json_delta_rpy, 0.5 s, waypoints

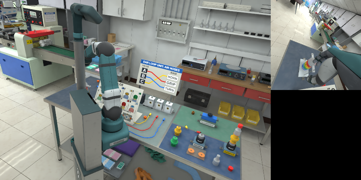R 61 560 1176, 0 0 -100, 3 100 0, 44, tips 15 17 124, 24 77 126, 6 76 125. Base. Camera -315 -781 1786, 49 73 -47, 85 -52 9

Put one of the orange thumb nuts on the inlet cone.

{"arm": {"position": {"x": 1.7, "y": -1.0, "z": 0.0}, "rotation": {"roll": 0.0, "pitch": 0.2, "yaw": 0.1}, "thumb": {"thumb_x": -0.1, "thumb_y": 0.1, "thumb_z": 0.0}}, "base": {"forward": 0.0, "left": 0.0, "turn_left": -10.7}}
